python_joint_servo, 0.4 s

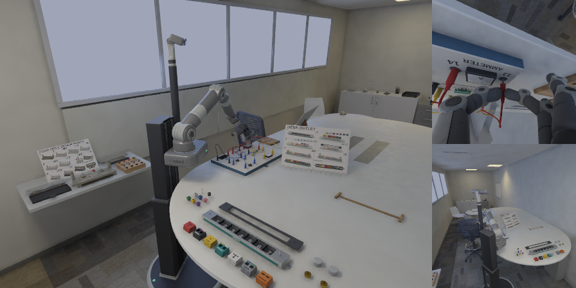R joints -67 54 15 80 -84 74 14, 379 608 56, 64 -9 -77, 16 99 2, 4, tips 0 -16 159, 30 95 177, 0 11 161, -30 95 177. Torso joints 973. Base. Camera 686 -1408 798, -27 90 -35, 96 28 -2
arm.servo_j([-1.175, 0.951, 0.270, 1.391, -1.459, 1.283, 0.253])
arm.gripper.move(0.004)
arm.move_thumb(0.000, -0.016, 0.159)
arm.move_index(0.030, 0.095, 0.177)
arm.move_middle(0.000, 0.011, 0.161)
arm.move_ring(-0.030, 0.095, 0.177)
torso.move(0.973)
base.move(0.000, 0.000, 0.000)

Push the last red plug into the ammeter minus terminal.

arm.servo_j([-1.178, 0.962, 0.268, 1.390, -1.461, 1.277, 0.264])
arm.gripper.move(0.000)
arm.move_thumb(0.000, -0.005, 0.152)
arm.move_index(0.030, 0.095, 0.176)
arm.move_middle(0.000, -0.006, 0.150)
arm.move_ring(-0.030, 0.095, 0.176)
